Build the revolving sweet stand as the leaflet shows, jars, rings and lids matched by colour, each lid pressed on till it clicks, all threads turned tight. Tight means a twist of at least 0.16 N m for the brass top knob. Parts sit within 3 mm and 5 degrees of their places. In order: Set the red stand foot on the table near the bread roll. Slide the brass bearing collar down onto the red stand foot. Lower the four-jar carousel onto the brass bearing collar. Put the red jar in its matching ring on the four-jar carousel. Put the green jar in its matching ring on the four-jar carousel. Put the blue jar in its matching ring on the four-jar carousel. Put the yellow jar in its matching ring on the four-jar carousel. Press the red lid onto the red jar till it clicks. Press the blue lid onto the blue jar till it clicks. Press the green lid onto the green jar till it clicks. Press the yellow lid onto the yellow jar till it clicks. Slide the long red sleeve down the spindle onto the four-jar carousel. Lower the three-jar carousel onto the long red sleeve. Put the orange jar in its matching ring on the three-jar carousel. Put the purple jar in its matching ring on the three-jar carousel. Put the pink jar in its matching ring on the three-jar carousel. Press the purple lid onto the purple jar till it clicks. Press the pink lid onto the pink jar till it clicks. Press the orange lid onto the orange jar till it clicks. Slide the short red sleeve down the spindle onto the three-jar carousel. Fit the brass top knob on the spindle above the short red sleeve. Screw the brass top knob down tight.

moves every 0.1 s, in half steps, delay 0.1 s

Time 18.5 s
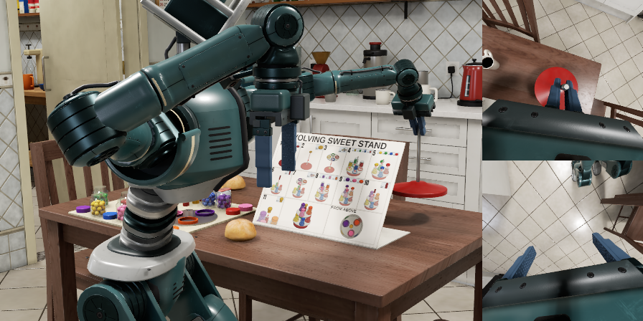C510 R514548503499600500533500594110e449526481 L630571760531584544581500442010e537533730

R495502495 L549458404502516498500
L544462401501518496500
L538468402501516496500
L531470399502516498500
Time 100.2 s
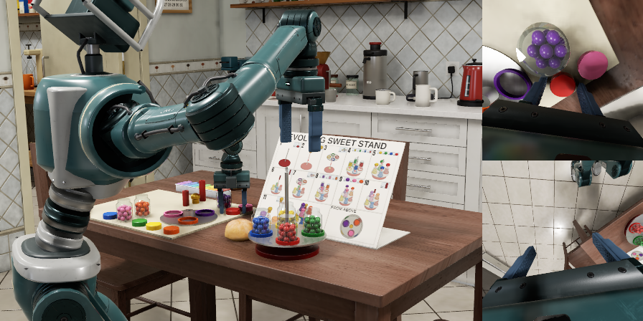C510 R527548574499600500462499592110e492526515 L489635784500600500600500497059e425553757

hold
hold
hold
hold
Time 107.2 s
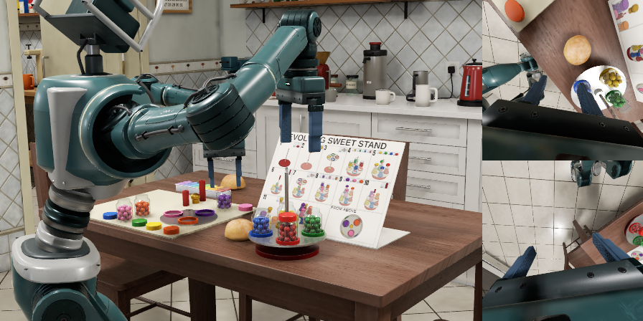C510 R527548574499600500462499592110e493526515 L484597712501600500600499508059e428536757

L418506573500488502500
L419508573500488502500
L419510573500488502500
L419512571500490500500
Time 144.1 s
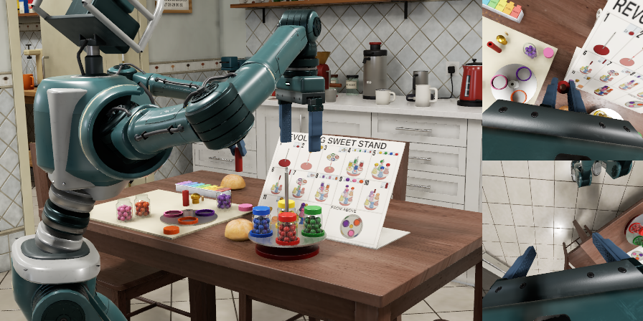C510 R527548574499600500462499592110e492526515 L497583755527584547587500450019e414528759

L539474404498508500500e574466474
L541472403498508498500e577470467
L541474403500508500500e574476466
L541474403500508500500e575476459
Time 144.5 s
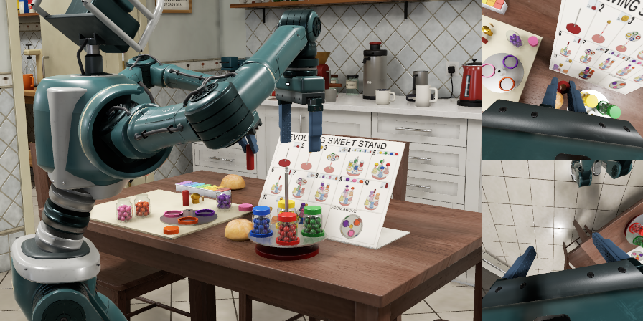C510 R527548574499600500462500592110e492526515 L506577734530584545583500445019e430522754

L539474404500508500500e572474454
L541470403500510500500e569474448
L541470405500510500500e565474443
L540472410
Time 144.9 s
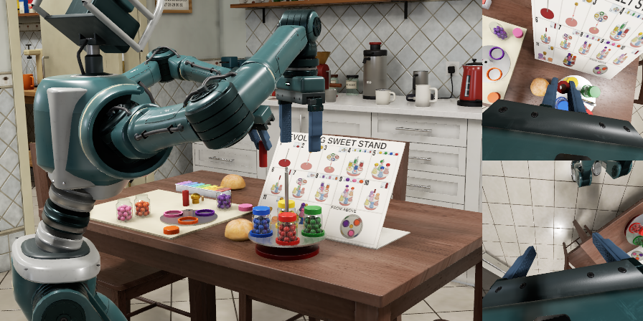C510 R527548574499600500462500592110e492526515 L514571713533584544580501440019e446516744

L534474419500504498500
L528480439
L518486461
L508494482
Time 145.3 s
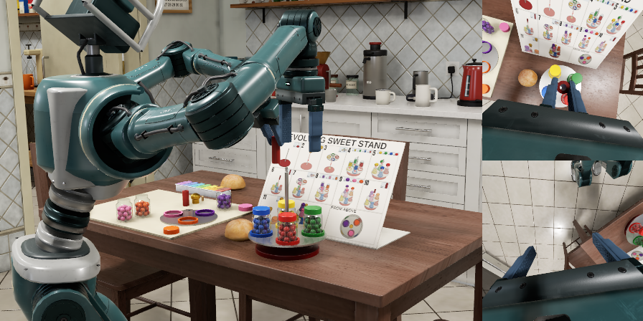C510 R527548574499600500462499592110e492526515 L522566696535584543578500437019e458513732

hold
L500500500
hold
L502500502
L510504508
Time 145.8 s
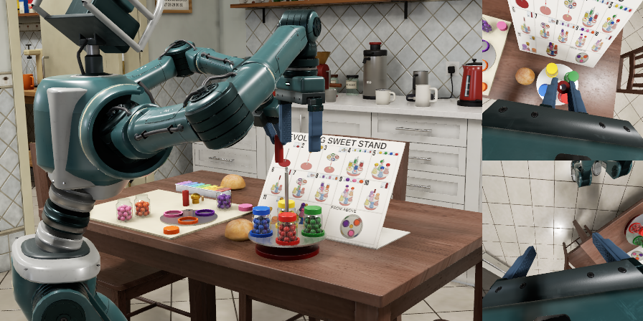C510 R527548574499600500462499592110e492526515 L523565694535584542577500437019e459512730

L519510512
L522512516
L519514512
L512514508
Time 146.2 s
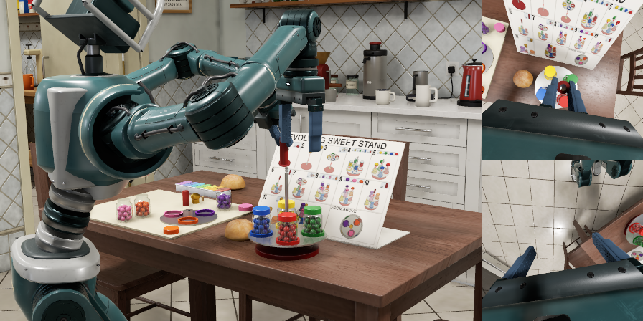C510 R527548574499600500462499592110e492526515 L527567696535584542578500437019e460514730

L505514503
L500512500
L500512500
L500508500
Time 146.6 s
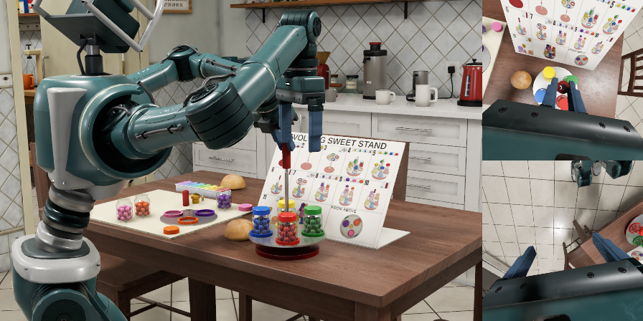C510 R527548574499600500462499592110e492526515 L528570697535584542577500437019e461515730

hold
hold
L500506500
L500514500
L500520500
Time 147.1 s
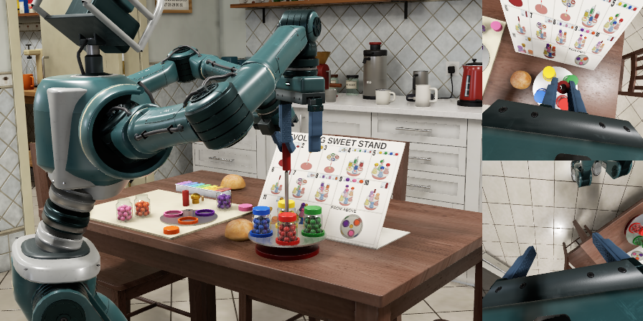C510 R527548574499600500462499592110e492526515 L528571697535584542578500437019e461516730

L500524500e502504500
L500542500
L500560500
L500574500
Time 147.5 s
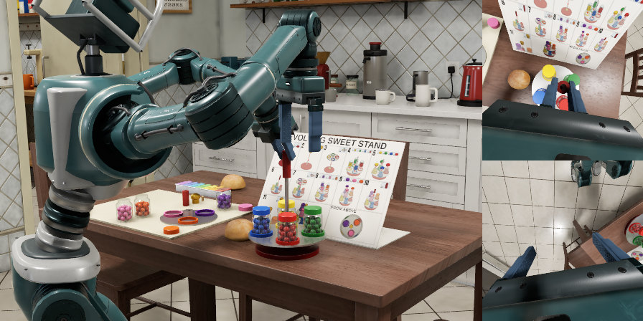C510 R527548574499600500462499592110e492526515 L528577697535584543578500437019e462518730

L500578500
L500580500
L498578500
L498568498498500500500e511532494
